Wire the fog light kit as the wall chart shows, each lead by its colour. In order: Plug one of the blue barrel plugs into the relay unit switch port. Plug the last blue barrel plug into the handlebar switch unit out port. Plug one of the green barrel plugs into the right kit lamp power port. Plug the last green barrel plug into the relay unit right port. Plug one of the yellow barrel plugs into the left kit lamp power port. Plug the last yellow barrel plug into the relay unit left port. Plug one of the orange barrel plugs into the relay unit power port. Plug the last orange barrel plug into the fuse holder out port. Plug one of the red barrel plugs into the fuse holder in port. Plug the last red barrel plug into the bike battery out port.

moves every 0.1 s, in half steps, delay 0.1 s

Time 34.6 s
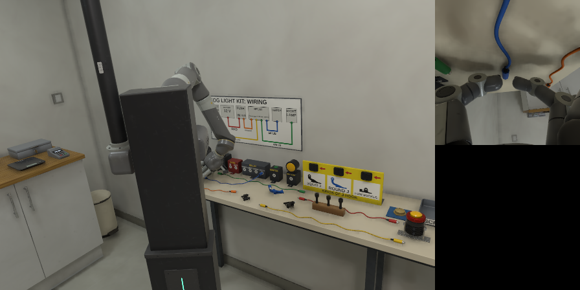C518 R460679655450579534432488428015t500480658i530624657m500518660r470623658e459533612

R500512500m500495500
Rt500504500m500495500
Rt500504500m500495500
Rt500500499i500499501m500498499r500501499
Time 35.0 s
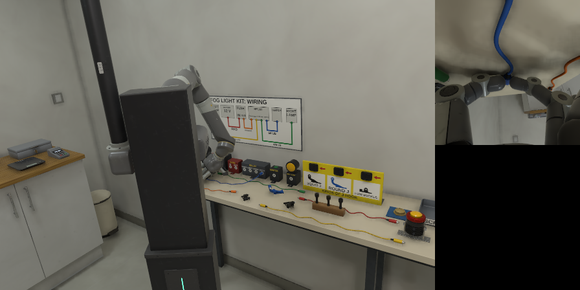C518 R460681655450579534432488428005t500485659i530624657m500513661r470623658e458536612

Rt500501497i500495505m500495496r500498501
Rt500502497i500493506m500494495r500494505
Rt500505497i500493506m500492496r500492507
R500498500i500492506r500494504
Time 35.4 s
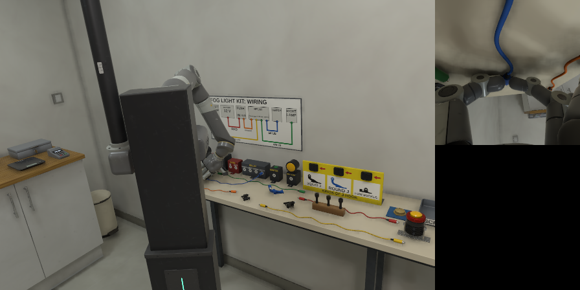C518 R460681655450580534432488428005t500484658i530619662m500512660r470615665e458536612

R502488500t500506497i500492506m500491496r500498502
R508474499502500500500
R524462496502500502500t500507496i500495503m500490494r500497501
R542454493502504504500i500496503m500489494r500497502
